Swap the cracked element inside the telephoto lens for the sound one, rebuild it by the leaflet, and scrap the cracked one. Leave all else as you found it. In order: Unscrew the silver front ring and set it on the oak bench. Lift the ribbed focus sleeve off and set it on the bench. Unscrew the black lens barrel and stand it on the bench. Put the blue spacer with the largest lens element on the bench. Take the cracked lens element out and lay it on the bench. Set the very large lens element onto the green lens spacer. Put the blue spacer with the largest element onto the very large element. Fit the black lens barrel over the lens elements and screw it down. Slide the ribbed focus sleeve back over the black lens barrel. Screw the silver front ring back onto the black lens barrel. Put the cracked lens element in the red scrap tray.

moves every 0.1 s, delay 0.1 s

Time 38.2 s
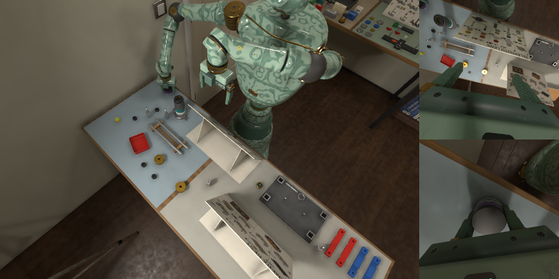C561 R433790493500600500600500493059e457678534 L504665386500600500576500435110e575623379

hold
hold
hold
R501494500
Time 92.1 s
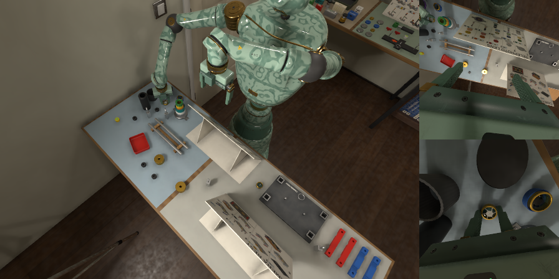C561 R430789472500600500597500524042e454684519 L504665386500600500576500435110e575623379

hold
R500498501
R500490500
R501479499500501500500
R503468497500507500500
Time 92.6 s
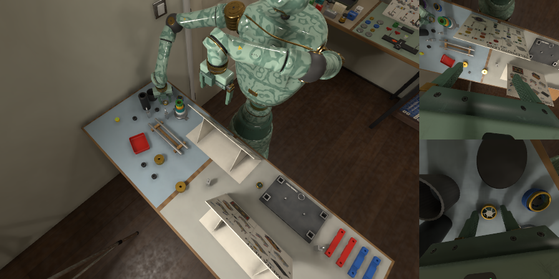C561 R430788472500600500597500524049e454683520 L504665386500600500576500435110e575623379

R504461495500514500500
R506455492500521500500e499477512
R508451490500526500500
R508450490501528499500
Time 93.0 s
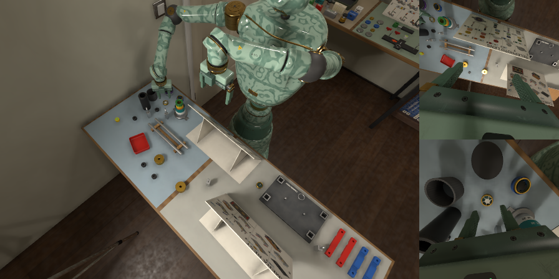C561 R431772470500600500600500505049e453674526 L504665386500600500576500435110e575623379

R508450490501529499500
R508449489501529499500
R508449489500529499500
R508449489500529499500
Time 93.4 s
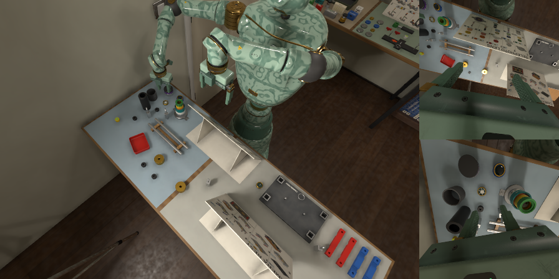C561 R434750465499600500593500463049e454667530 L504665386500600500576500435110e575623379

R508449490501529499500e500482500
R508450490501529499500e499480497
R508452490501527499500
R506462492501522499500
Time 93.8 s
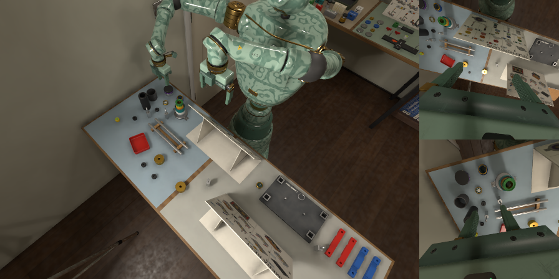C561 R437728461500600500569500428049e455659531 L504665386500600500576500435110e575623379

R504474494501515500500
R502486497501508500500
hold
hold
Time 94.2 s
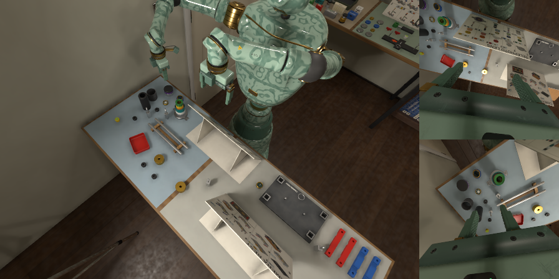C561 R439716459500600500550500413049e455655530 L504665386500600500576500435110e575623379

hold
B500501500
B499505500
B499510500
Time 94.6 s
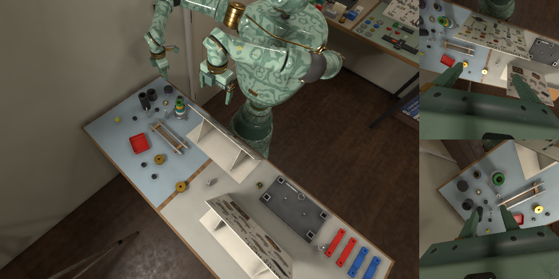C561 R439716458500600500550500413049e455655530 L504665386500600500576500435110e575623379

B498516500
B497522500
B496527500
B496532500
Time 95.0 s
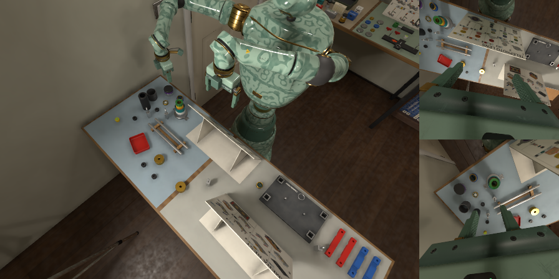C561 R446716454500600500550500413049e460655526 L511665382500600500576500435110e581623376

B496537500
B495541499
B494545499
B494549500
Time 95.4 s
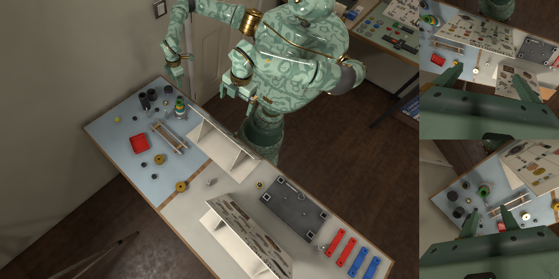C561 R460716445500600500550500413049e473655518 L524665373500600500576500435110e593623367

B494552500
B493555500
B492557500
B492559500
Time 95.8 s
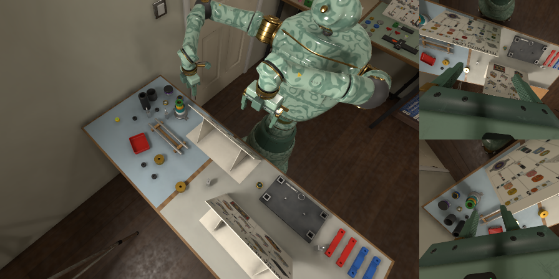C561 R479716432500600500550500413049e492655505 L544665360500600500576500435110e612623354

B493561499
B493562499
B492562500
B492562500
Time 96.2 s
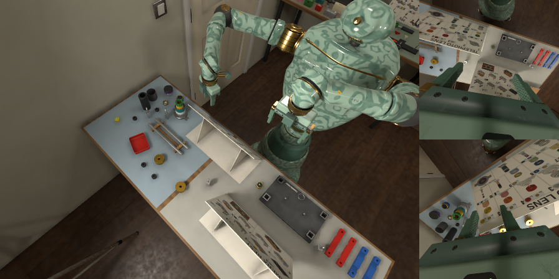C561 R501716417500600501550500413049e514655491 L566665345500600500575500434110e634623340

B492561500
B492560500
B493558500
B493556499
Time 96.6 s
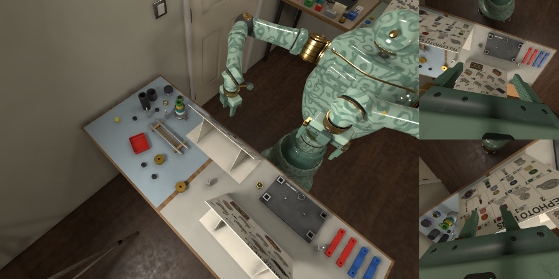C561 R524716403500600500550500413049e536655476 L588665330500600500575500434110e656623325

B493553500
B494550500
B494547500
B494543499
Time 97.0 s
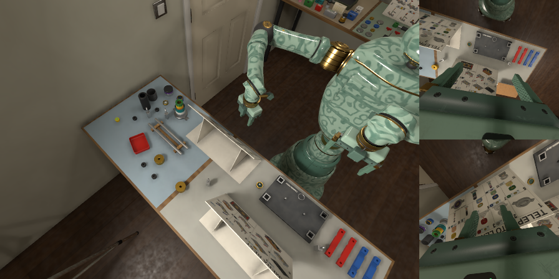C561 R543716390500600500550501413049e556655463 L607665318500600500575500434110e676623312

B495539500
B496534500
B497529500
B497524500
